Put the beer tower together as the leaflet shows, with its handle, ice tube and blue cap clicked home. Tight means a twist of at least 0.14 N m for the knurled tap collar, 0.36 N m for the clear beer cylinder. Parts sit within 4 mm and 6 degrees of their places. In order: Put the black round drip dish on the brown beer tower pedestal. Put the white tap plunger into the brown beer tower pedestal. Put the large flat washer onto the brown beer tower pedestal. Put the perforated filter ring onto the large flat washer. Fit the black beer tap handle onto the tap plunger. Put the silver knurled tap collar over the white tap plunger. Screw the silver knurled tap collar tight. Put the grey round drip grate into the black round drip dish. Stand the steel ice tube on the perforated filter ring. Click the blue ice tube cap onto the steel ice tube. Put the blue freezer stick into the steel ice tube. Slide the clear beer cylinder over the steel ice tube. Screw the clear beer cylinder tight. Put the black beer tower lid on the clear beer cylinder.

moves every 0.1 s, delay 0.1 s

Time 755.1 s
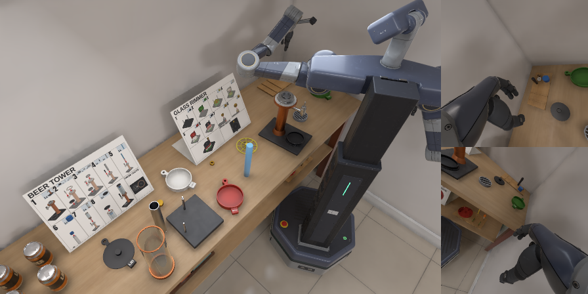C549 R731753539500600500435500576089t515495624i524599625m506599626r490540566l479540559e739748462 L581700598500600500501500400044t515482625i524424625m507423625r490460566l479461559e528677520

L502505506500497500500
L505511514500494500500
L508517523500490500500
L509521529500486500500
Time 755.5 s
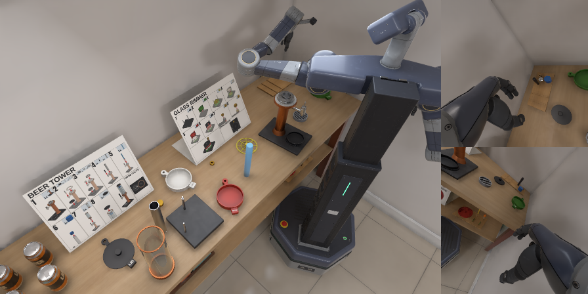C549 R731753539500600500435500576089t515495624i524599625m506599626r490540566l479540559e739748462 L582704602500600500507500400044t515482625i524424625m507423625r490460566l479461559e529677523

L511521533501483500500e514493536
L513520534501482500500
L515519535501482501500
L516519536500482501500
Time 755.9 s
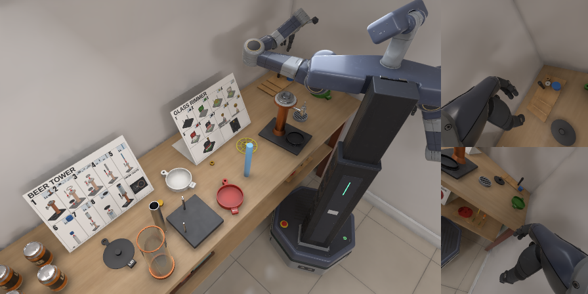C549 R731753539500600500435500576089t515495624i524599625m506599626r490540566l479540559e739748462 L587714618501600500532500405044t515482625i524424625m507423625r490460566l479461559e535675539

L517518536500482500500e532500543
L517519536501482500500e535501540
L515521536501482500500
L513526535501481500500
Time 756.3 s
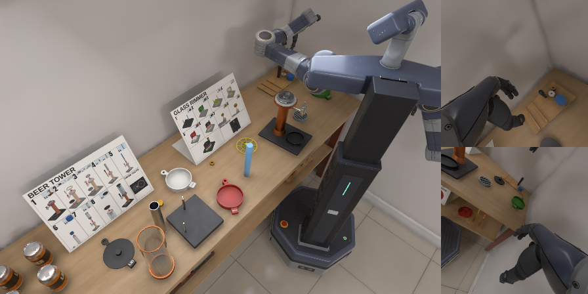C549 R731753539500600500435500576089t515495624i524599625m506599626r490540566l479540559e739748462 L595723634500600500557499418044t515482625i524424625m507423625r490460566l479461559e549676557

L509532533501482501500
L505538531500483501500
L500542527500484500500e535520519
L496544522501486500500e531520514
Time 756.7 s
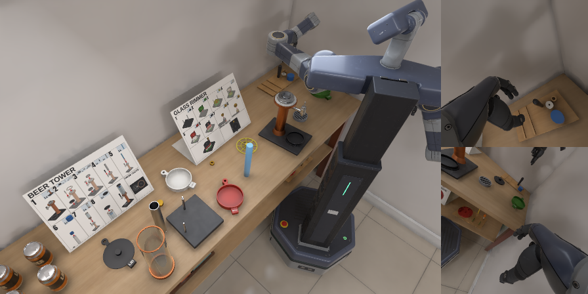C549 R731753539500600500435500576089t515495624i524599625m506599626r490540566l479540559e739748462 L598738649500600499577499436044t515482625i524424625m507423625r490460566l479461559e565683571

Re501500501 L493541517501489500500e526521510
L493538511501491500500e521522506
L495528507501494500500e516516504
L497517503501497500500
